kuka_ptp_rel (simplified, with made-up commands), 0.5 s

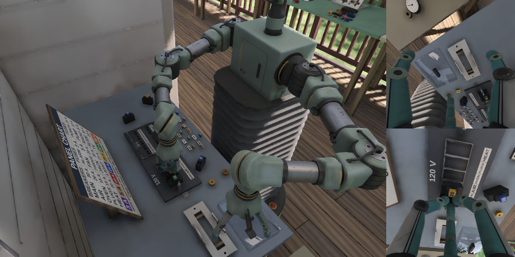R joints 87 -8 -100 63 -118 96 59, 518 114 98, -1 0 -100, -96 29 1, 9, tips 0 -12 147, 11 7 147, -11 6 147. L joints 93 71 -89 99 -126 114 -5, 450 450 198, 0 0 -100, 100 7 0, 142, tips 0 82 147, 71 -41 147, -71 -41 147. Torso joints 386. Base. Camera 726 704 901, -33 -64 -69, -89 46 -1

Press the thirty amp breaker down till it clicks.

R: PTP_REL {A1 -2.72, A2 -3.79, A3 4.09, A4 -5.59, A5 -5.98, A6 3.83, A7 43.35}
R: GRIP(0.0)
R: SET_thumb({thumb_x 0.0, thumb_y 5.4, thumb_z -1.7})
R: SET_index({index_x -6.1, index_y -3.3, index_z -2.6})
R: SET_middle({middle_x 7.0, middle_y -3.5, middle_z -2.4})
